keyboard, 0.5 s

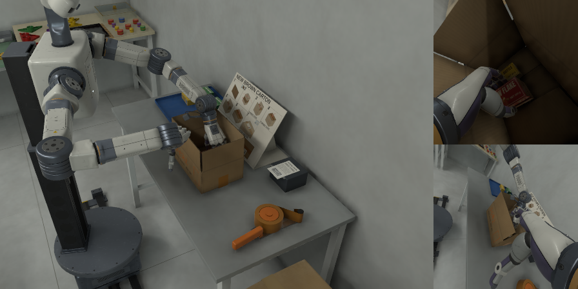R -148 871 1124, 1 98 17, 8 -17 98, 96, tips 15 -36 106, 21 130 107, 4 131 108, -13 130 104, -31 125 83. L -20 1079 1403, -7 99 12, -48 -14 87, 61, tips 15 -9 125, 21 -85 125, 4 -85 125, -13 -85 122, -28 -88 109. Base. Camera 1154, 0 59 80, 100 0 0

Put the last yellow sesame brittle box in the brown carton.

L> r117 x1
